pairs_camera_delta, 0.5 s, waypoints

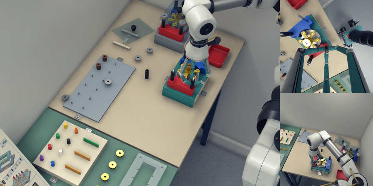R 192 -43 1701, -1 63 78, -2 78 -63, 11, tips 0 -12 198, 11 6 199, -9 6 199. Base. Camera 1439, 4 -60 -80

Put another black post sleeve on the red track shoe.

position x=+0 y=+1 z=+1 rotation rx=+0.0 ry=+0.1 rz=-0.1 grip=+9 thumb thumb_x=+0 thumb_y=-5 thumb_z=+0 index index_x=+3 index_y=+2 index_z=+0 middle middle_x=-5 middle_y=+3 middle_z=-1 | base forward=+0 left=+0 turn_left=+0.0
